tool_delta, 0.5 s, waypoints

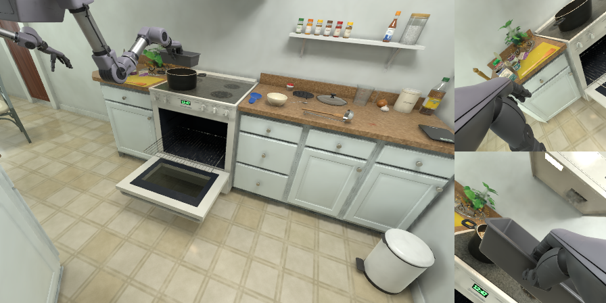R -309 255 1405, 12 91 41, 26 -42 87, 0, tips 15 39 124, 21 52 126, 5 51 125, -11 50 121, -29 52 109. L -1074 379 1463, 0 100 0, -37 0 -93, 96, tips 15 12 123, 26 -105 124, 5 -106 125, -16 -106 122, -40 -102 103. Base. Camera 1472, 4 55 83, 100 -7 0

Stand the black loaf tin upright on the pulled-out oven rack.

R499501499500500500500t505533483i498480490m500493496r500497499l497499500 L501499500500500500500 B488512503
